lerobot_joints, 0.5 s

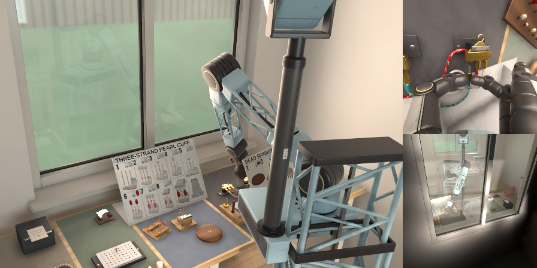R joints -41 54 -33 121 -13 9 100, 631 -2 42, 18 -44 -88, 35 -81 47, 3, tips 0 -15 158, 30 104 173, 0 11 160, -30 96 176. Torso joints 546. Camera -957 645 1054, 89 -21 -40, -21 -98 4
{"j1.pos": -40.8, "j2.pos": 54.3, "j3.pos": -32.8, "j4.pos": 120.7, "j5.pos": -13.0, "j6.pos": 8.9, "j7.pos": 100.0, "grip.pos": 2, "thumb_x.pos": 0.0, "thumb_y.pos": -15.5, "thumb_z.pos": 158.2, "index_x.pos": 30.3, "index_y.pos": 104.0, "index_z.pos": 172.8, "middle_x.pos": 0.0, "middle_y.pos": 10.5, "middle_z.pos": 160.4, "ring_x.pos": -30.3, "ring_y.pos": 96.2, "ring_z.pos": 175.5, "t1.pos": 545.5}

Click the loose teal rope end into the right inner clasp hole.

{"j1.pos": -40.2, "j2.pos": 54.5, "j3.pos": -32.4, "j4.pos": 119.0, "j5.pos": -12.8, "j6.pos": 10.1, "j7.pos": 99.7, "grip.pos": 0, "thumb_x.pos": 0.0, "thumb_y.pos": -0.5, "thumb_z.pos": 148.2, "index_x.pos": 30.3, "index_y.pos": 108.3, "index_z.pos": 169.8, "middle_x.pos": 0.0, "middle_y.pos": -12.5, "middle_z.pos": 144.4, "ring_x.pos": -30.3, "ring_y.pos": 94.2, "ring_z.pos": 176.5, "t1.pos": 545.5}
